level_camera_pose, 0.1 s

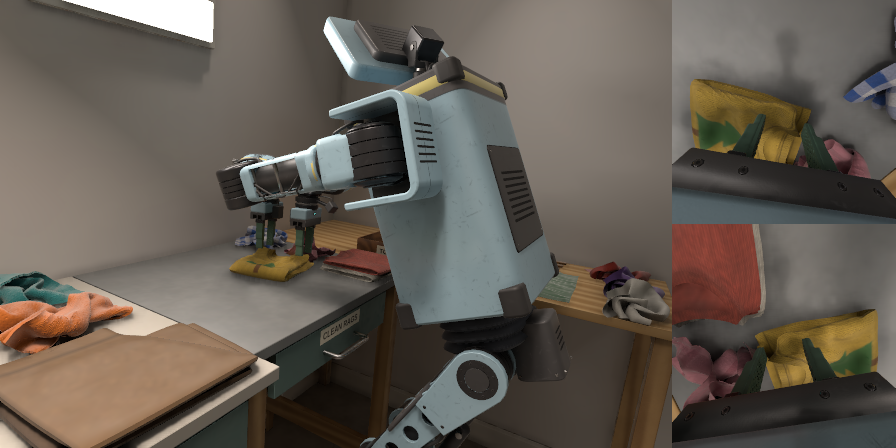R -70 316 1193, -1 100 -7, -35 -7 -93, 50. L -188 313 1236, -2 100 -6, 34 7 94, 51. Base. Camera 1192, 1 19 98, 100 -7 0
R483579548499600493465493407050 L453578559498600494534507594051 B500500500

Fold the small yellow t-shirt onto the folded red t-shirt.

R483583548 L453582559
